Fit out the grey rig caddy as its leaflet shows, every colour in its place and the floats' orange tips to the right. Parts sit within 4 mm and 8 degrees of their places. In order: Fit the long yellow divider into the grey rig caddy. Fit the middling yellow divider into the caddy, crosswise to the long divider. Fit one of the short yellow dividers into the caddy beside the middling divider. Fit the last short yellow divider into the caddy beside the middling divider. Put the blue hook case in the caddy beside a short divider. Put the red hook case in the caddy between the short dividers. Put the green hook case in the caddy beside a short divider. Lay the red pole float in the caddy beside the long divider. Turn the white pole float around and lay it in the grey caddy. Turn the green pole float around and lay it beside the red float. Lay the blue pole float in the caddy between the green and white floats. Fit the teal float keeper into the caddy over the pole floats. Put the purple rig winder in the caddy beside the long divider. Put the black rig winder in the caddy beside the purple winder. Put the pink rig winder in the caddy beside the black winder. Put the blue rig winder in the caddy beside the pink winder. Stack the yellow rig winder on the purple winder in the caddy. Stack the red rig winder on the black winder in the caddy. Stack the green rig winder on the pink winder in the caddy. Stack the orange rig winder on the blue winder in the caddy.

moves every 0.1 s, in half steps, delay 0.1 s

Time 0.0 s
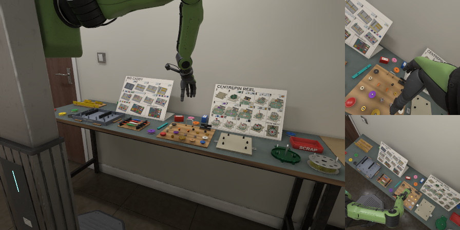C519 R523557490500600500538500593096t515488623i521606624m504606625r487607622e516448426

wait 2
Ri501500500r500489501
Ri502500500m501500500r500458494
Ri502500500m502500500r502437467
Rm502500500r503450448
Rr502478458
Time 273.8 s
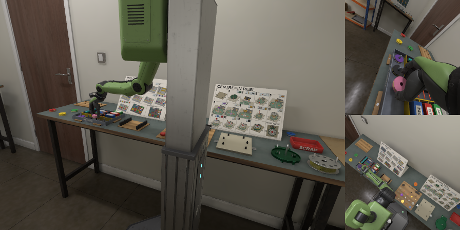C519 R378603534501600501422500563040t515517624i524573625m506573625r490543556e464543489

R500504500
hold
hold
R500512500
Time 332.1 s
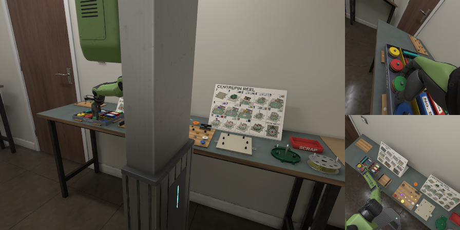C519 R379607534500600499443501582040t515519624i524574625m506574625r490543556e451539473

Rt500499500i500501500m500501500
Rt500498500i500502500m500502500
Rt500497500i500504500m500503500
Rt500497500m500503500
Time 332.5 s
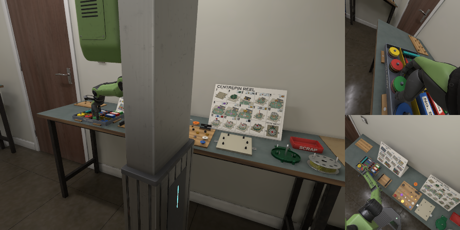C519 R379607534500600499443501582044t514517624i524576626m506576626r490543556e451539473

Rm500503500r500500501
Rr500499505
Rt501500500r500499505
R500490500r500499505
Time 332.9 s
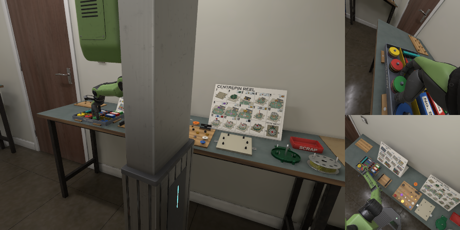C519 R379607534500600499443501582050t514514624i524579626m506579626r490542558e451539473

R500476500502502501500m501500500r500499505
R502460507502504501500r500499504
R506452514502506501500t500496500i500504500m500504500r500499503
R512448524501510498500i500505500
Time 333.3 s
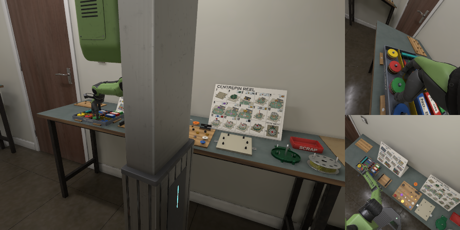C519 R379603535500600500444500583050t515514624i524579626m506579626r490541565e453539473

R515454527501514498500
R508470521500510500500
R502488507t500499500
R500498500
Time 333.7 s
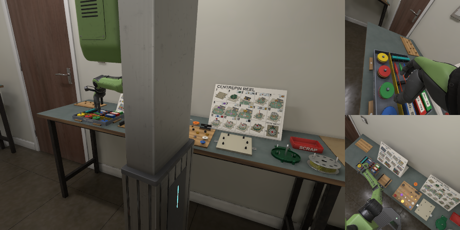C519 R382594540500600500451500587057t515511624i524584626m506583626r490540566e455538476

hold
B499500500
B493500499
B480500497
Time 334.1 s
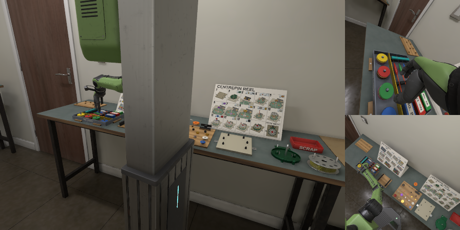C519 R382594540500600500451500587058t515510624i524584626m506583626r490540566e455538476

B465500495
B451500494
B442500493
B436501492
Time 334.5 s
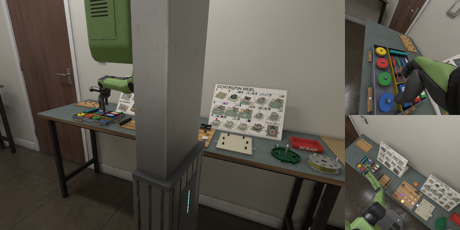C519 R393594535500600500452500588058t515510624i524584626m506583626r490540566e466538471

B435501491
B438501492
B444500495
B454500495
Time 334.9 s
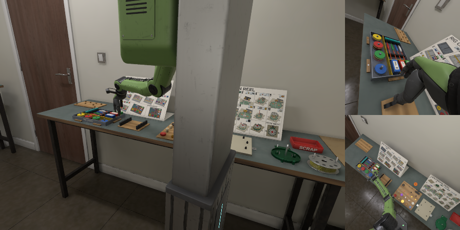C519 R421594525500600500454500589058t515510624i524584626m506583626r490540566e492538460

B466500496
B481500496
B494500496
B501500488
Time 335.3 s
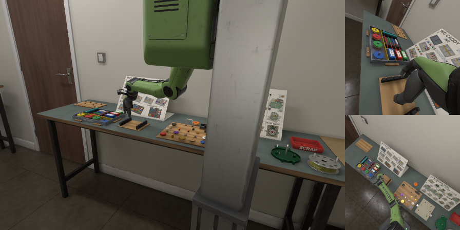C519 R437593519499600500455499589058t515510624i524584626m506583626r490540566e506538453

B502500475
R502500501 B500500460
B500500448
R506498500 B500500438
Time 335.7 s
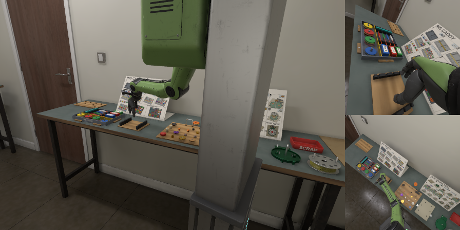C519 R445594524500600500460500592058t515510624i524584626m506583626r490540566e511538454

R502500501 B500500429
B499500423
B500500420
B500500420
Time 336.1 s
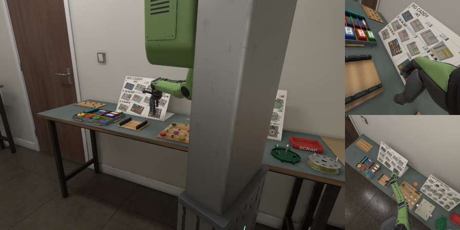C519 R478594536500600500479500598058t515510624i524584626m506583626r490540566e530538454

R502500499 B500500421
B500500424
B500500431
B500500440
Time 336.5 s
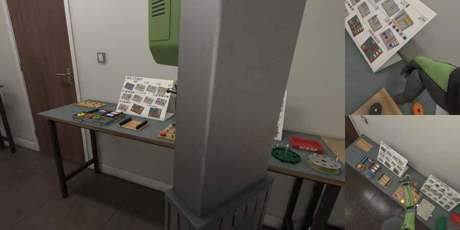C519 R518594541500600500501500600058t515510624i524584626m506583626r490540566e550538449

B500500452
R498498499 B500500464
B500500478
R496498501 B500500491
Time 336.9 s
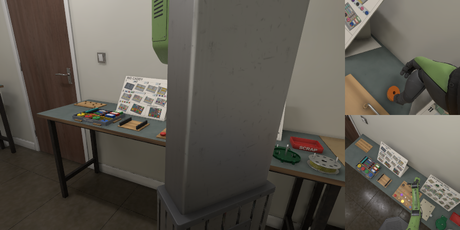C519 R544594539500600500516500599058t515510624i524584626m506583626r490540566e562538444

hold
hold
R500500500
hold
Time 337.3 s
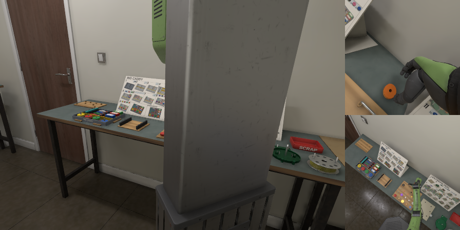C519 R547594539500600500517500598058t515510624i524584626m506583626r490540566e563538444

hold
R497528497500496500500
R493556496500492500500
R491566495500492500500
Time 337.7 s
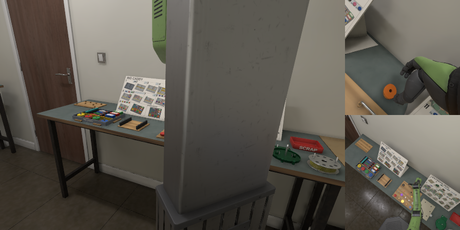C519 R546595539500600500516500599058t515510624i524584626m506583626r490540566e563538444

R494552498500494500500
R498540499500496500500
R500534500500496500500
R500528500
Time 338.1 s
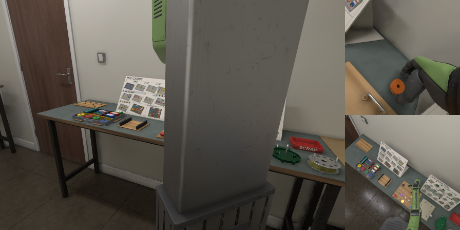C519 R545607538500600500512500599058t515510624i524584626m506583626r490540566e559538445

R500520500500498500500
R500510500
R501504498
hold
